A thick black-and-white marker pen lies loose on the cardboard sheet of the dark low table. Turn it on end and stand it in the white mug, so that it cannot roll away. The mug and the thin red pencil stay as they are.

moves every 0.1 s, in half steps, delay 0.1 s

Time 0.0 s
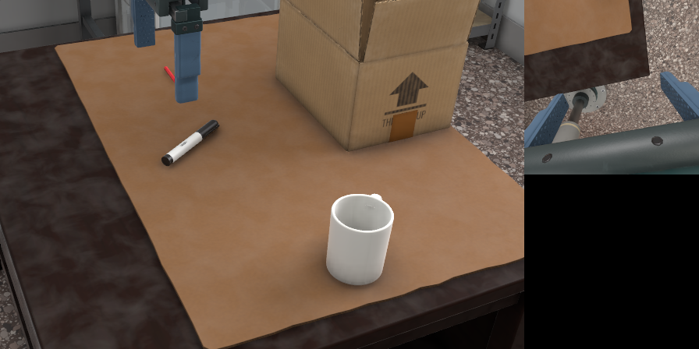C536 R481598423500600500543500410110

hold
R500508515502498499500
R498524540503494497495
R495540565504490494500
R492552584504486494487
R491556591506486493500
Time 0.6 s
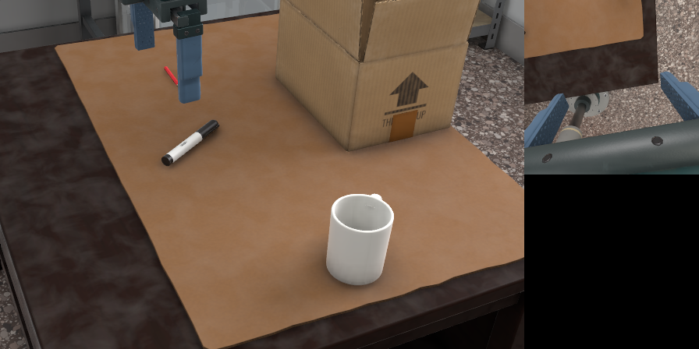C536 R480604433503600502547501412102

R493560595506486493492
R493562595506486493500
R492564593507486495490
R491564591508486494500
R493564590508486492491
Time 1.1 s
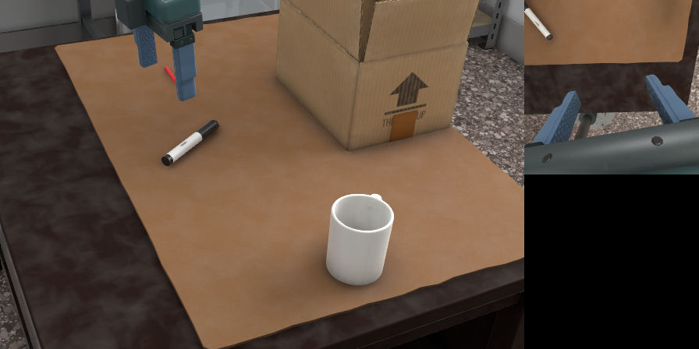C536 R478621458507599508559502419079

R492568588506486493500
R492570588506486493490
R493570586506484493500
R492572584508484492493
R493576581508484492500
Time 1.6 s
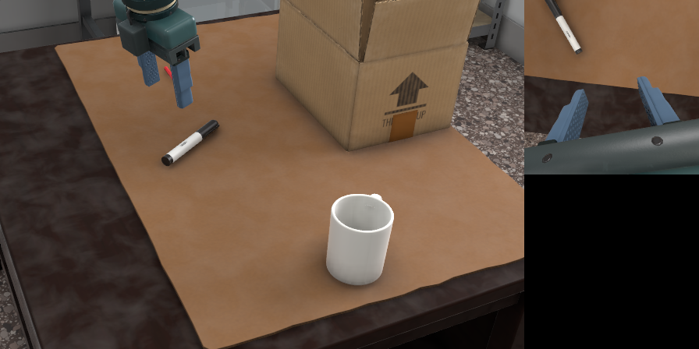C536 R476639482512598515569503428053

R494578579508484492497
R496580571508484492500
R495582565507484491500
R497576554507484491500
R498570540508484492500
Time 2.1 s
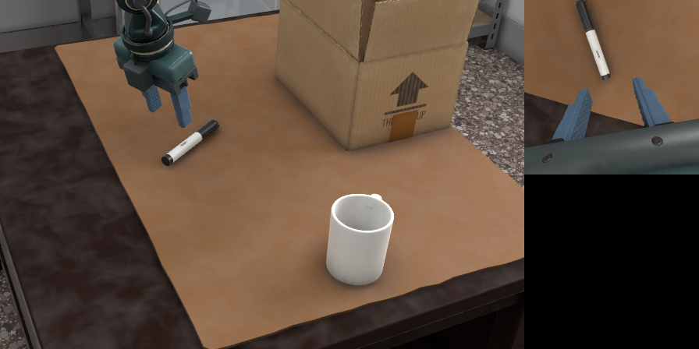C536 R475661501516596523579501439050

R502558525506486493500
R503546516504488494500
R501528508503494497500
R501512502502498499500
hold
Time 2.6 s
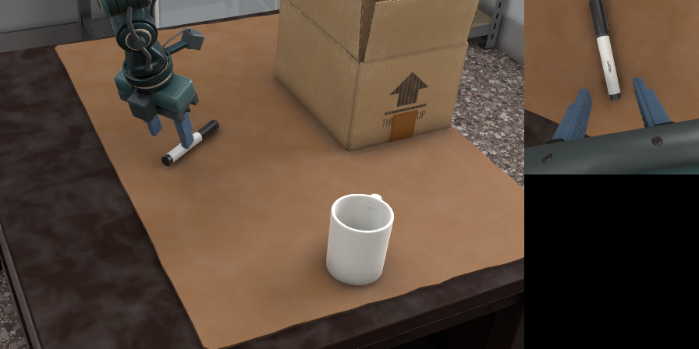C536 R475673506518594529585500447050

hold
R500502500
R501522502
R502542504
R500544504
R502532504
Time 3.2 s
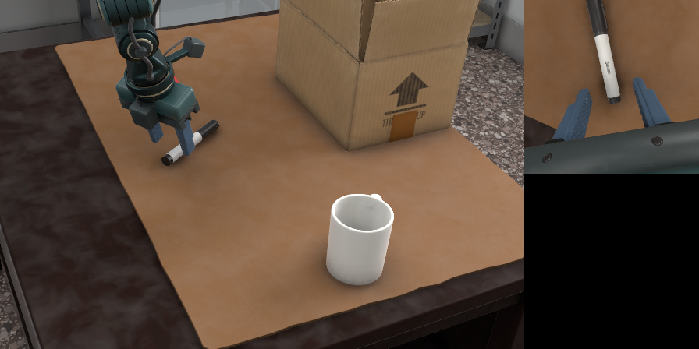C536 R475677507518594529585500447050

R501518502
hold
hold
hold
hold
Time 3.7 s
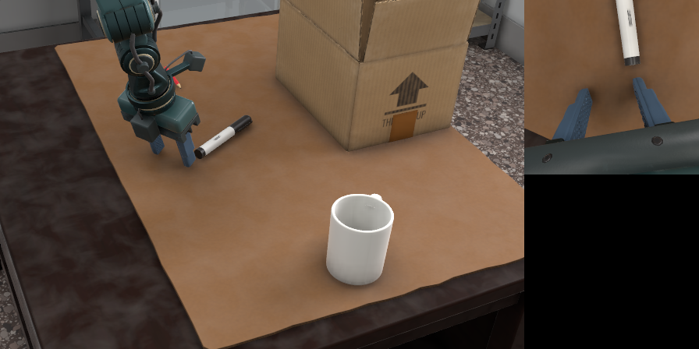C536 R475682507518594529585500447050

hold
hold
R511476506502502499500
R526454515
R549452529507504495500
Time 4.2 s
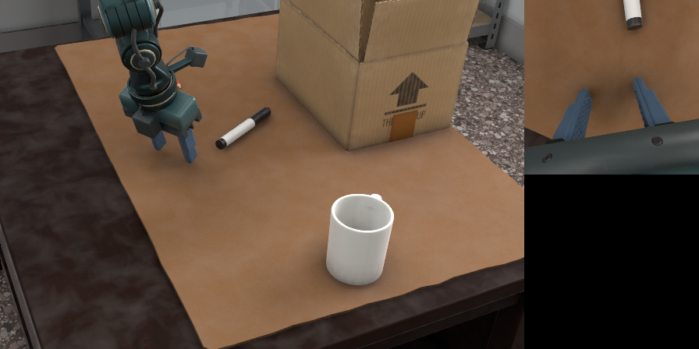C536 R477679508519594530585500447050

R565470540510506493500
R569490544512508493500
R563508541511508491500
R542528528510506493500
R524538516507502495500
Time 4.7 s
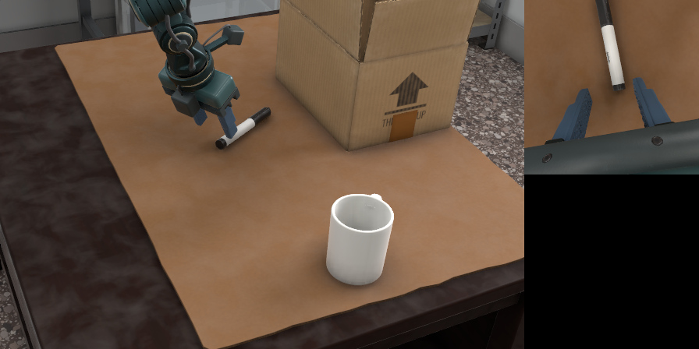C536 R493675518526589536581500442050

R512538508
R506528504
R501516502
hold
hold
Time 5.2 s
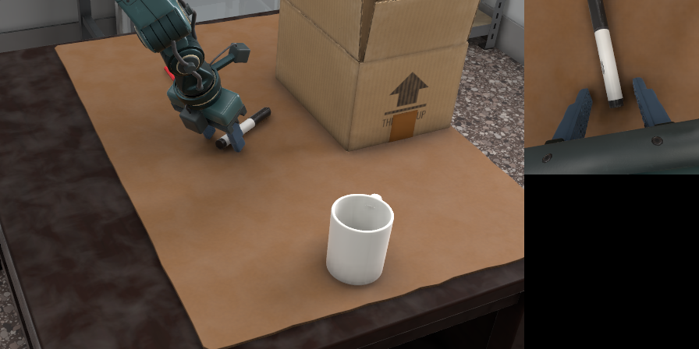C536 R495682520527588538581500442050

hold
R500500500500500500460
R500500500500500500460
R500500500500500500460
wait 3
R500500500500500500463
hold
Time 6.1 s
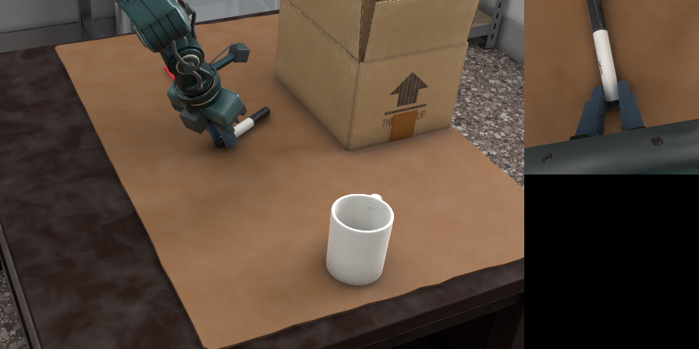C536 R495682520527588538581500442016

hold
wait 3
R501482497493494499500
R502462495485486496500
R507446491480480493500
R507440486475478493500
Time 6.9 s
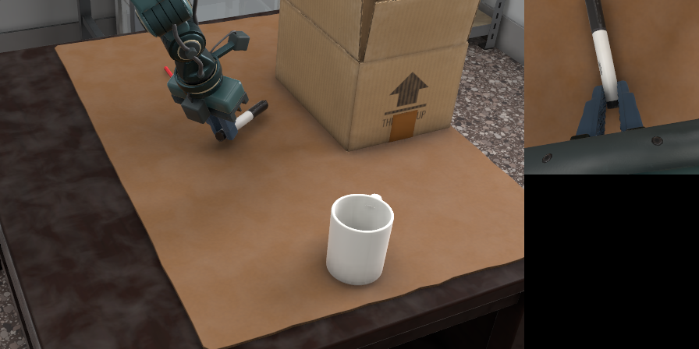C536 R495677519527590534585494447015

R511438480473476494500
R513438475473474492500
R517440469473474492500
R520442465473474492500
R525446461473476492500
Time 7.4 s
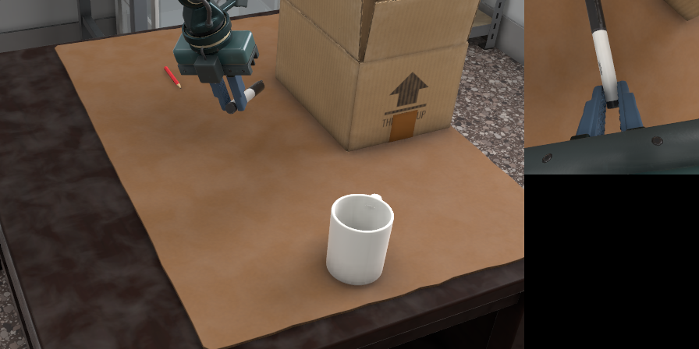C536 R499660512528594517593478472015

R528448458473476492500
R529452455473474492500
R532452452473474492500
R533454449473476492500
R534458448473476492500
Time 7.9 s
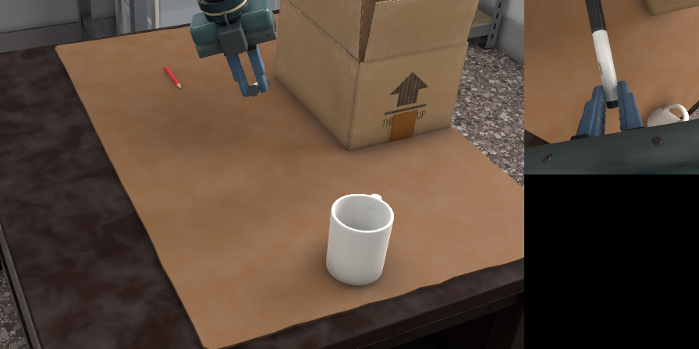C536 R507647500533594501594467501015

R537460445473474492500
R538462442473474492500
R541464443473476492500
R541466443473476492500
R540470441473474492500
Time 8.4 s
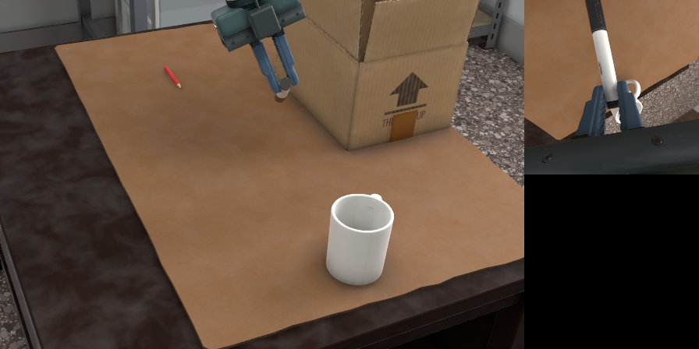C536 R517637486541590486588465531015

R540472441475474491500
R541474443475474491500
R542476441472474490500
R538480442473476492500
R539482444473476492500
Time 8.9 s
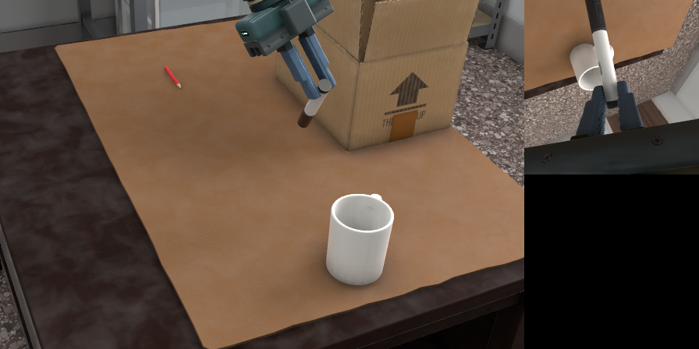C536 R528630470552582476575470559015

R540484446473474492500
R537488449473474492500
R535490450475474491500
R534492453475474491500
R533494455475476491500
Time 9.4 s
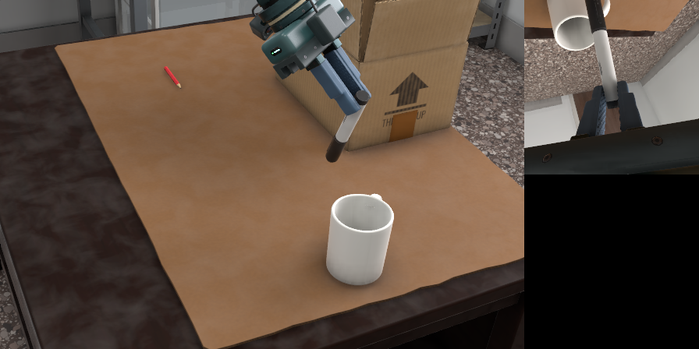C536 R538626456564571471556483581015

R530496463475476491500
R523500468478480494500
R520500476482482494500
R514502483487486495500
R510502487490490496500
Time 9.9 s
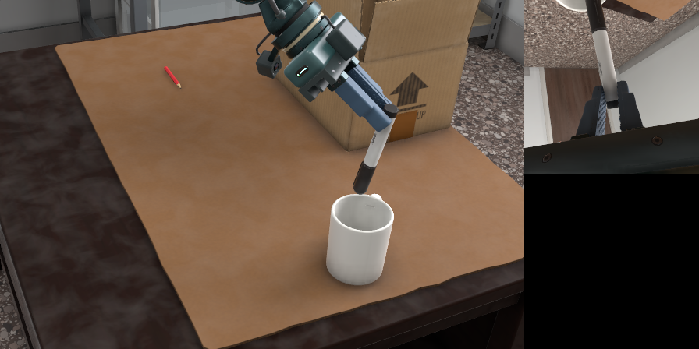C536 R544626447574561471539497592015

R506500493
hold
R500500500500500500500
hold
R500504500
R498522501
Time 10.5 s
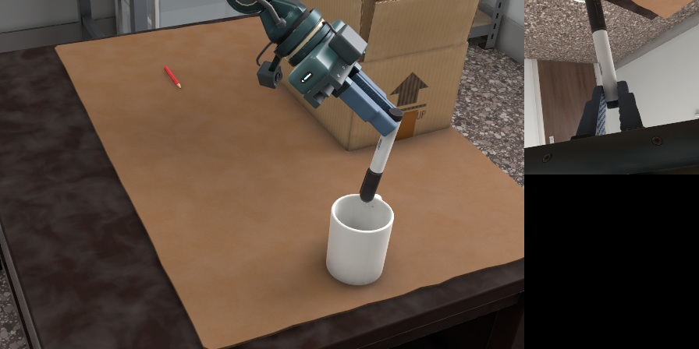C536 R545626446576559471536500593015

R497546499
R497566499
R497572499
R498570501
R500562500
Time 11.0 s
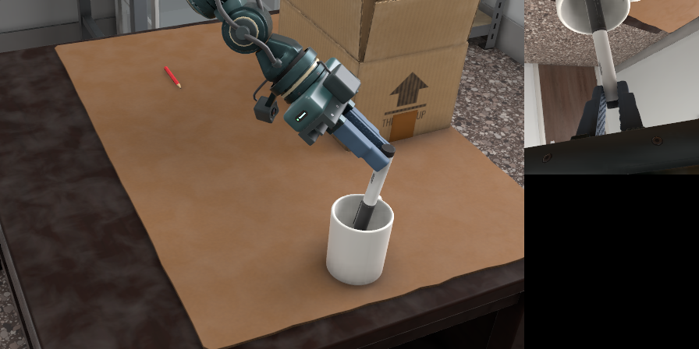C536 R545640446575559471536500593015

R500554500
R498544501
R500532500
R500524500
hold
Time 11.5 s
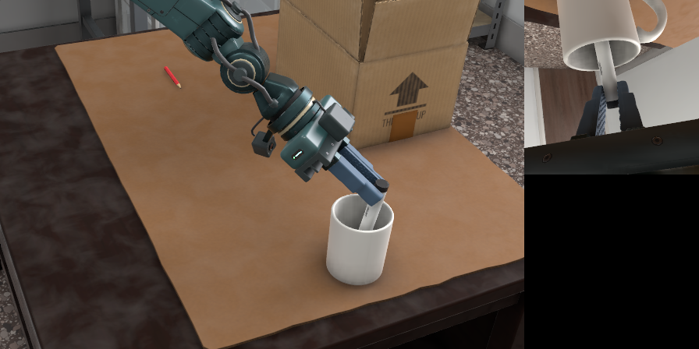C536 R545652446575559471536500593015

hold
R500502500
hold
hold
R500502500500500500527
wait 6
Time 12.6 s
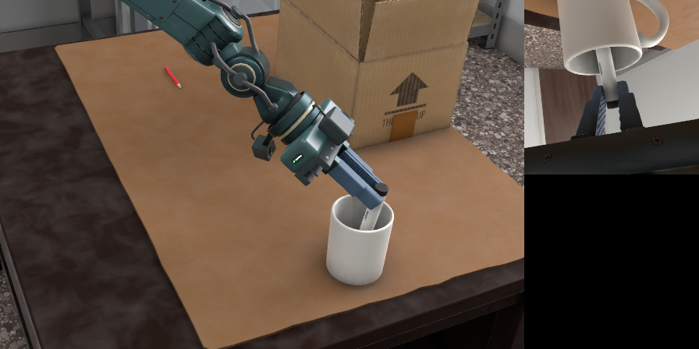C536 R545653446575559471536500593024

hold
R498496501
R489484505
R478468509
R471450513
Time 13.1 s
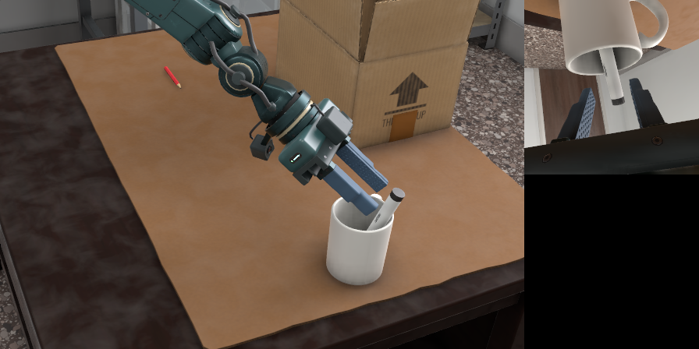C536 R544652446575559471536500593042

R467440514
R470438511
R475446508
R485464504
hold
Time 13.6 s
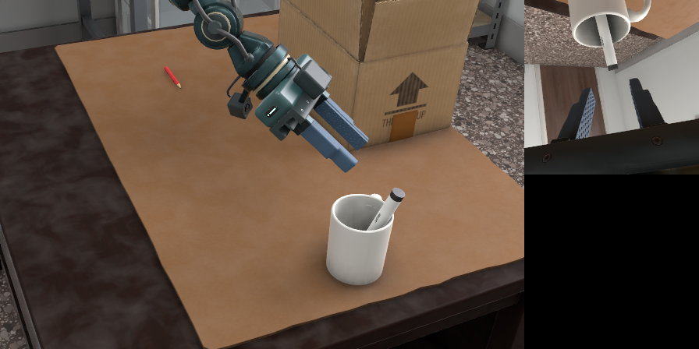C536 R536638449576559471536500593042

R500498500
hold
hold
hold
hold
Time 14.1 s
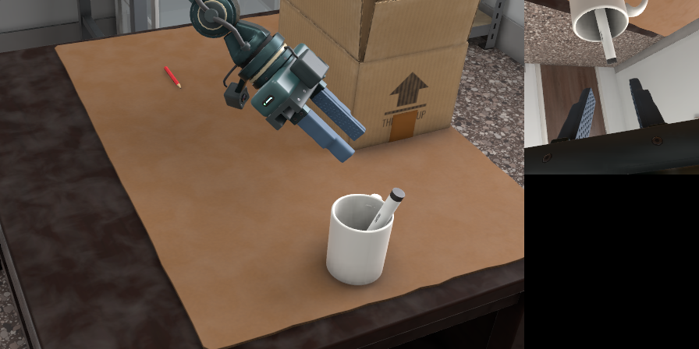C536 R535636449575559471536500593042

hold
hold
hold
hold
hold
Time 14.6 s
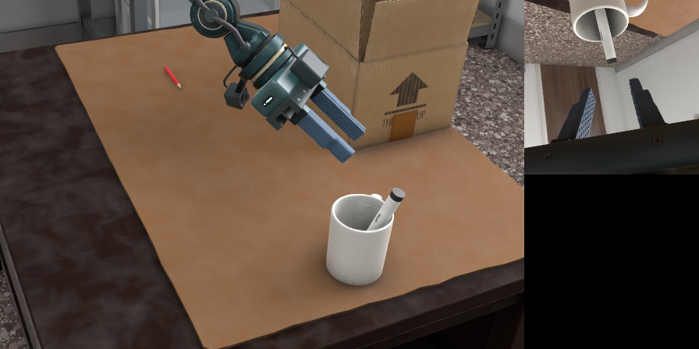C536 R535636449575559471536500593042

done
